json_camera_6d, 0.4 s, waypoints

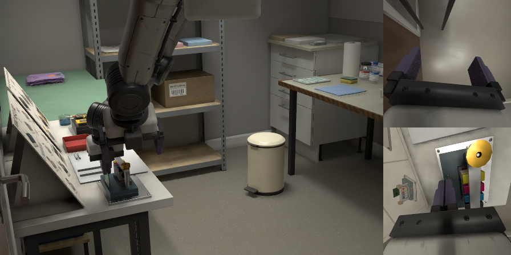R -248 115 1411, -8 82 57, 93 -15 33, 1. L -119 41 981, -5 64 77, 97 -15 18, 94. Base. Camera 601, -4 -95 -30
{"right": {"position": [-0.248, 0.115, 1.411], "rotation": [-0.357, -0.557, 0.750, 0.931, -0.147, 0.333], "gripper": 0.001}, "left": {"position": [-0.119, 0.041, 0.981], "rotation": [-0.229, -0.758, 0.611, 0.972, -0.147, 0.183], "gripper": 0.094}, "base": [0.000, 0.000, 0.000]}

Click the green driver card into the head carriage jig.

{"right": {"position": [-0.247, 0.123, 1.413], "rotation": [-0.355, -0.558, 0.750, 0.932, -0.146, 0.333], "gripper": 0.000}, "left": {"position": [-0.119, 0.041, 0.981], "rotation": [-0.229, -0.758, 0.610, 0.972, -0.147, 0.183], "gripper": 0.094}, "base": [0.000, 0.000, 0.000]}
